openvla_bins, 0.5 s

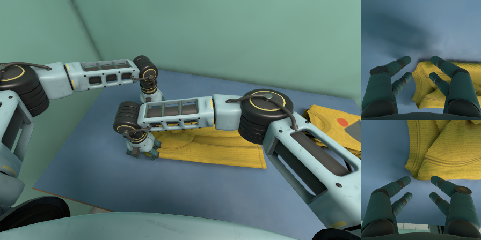R -126 120 562, 0 56 83, 99 9 -7, 36, tips 18 -26 131, 19 26 131, -19 26 131, -19 -25 131. L -113 -40 670, 0 56 83, 100 6 -4, 35, tips 19 26 131, 19 -26 131, -19 -25 131, -19 25 131. Base. Head 6 56. Camera 587, 0 -56 -83

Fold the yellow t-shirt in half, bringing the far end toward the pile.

128 128 128 128 128 128 82 128 128 128 128 128 128 128 128 128 128 128 128 129 128 128 128 128 128 81 128 128 128 128 128 128 128 128 128 128 128 128 128 128 128 128 128
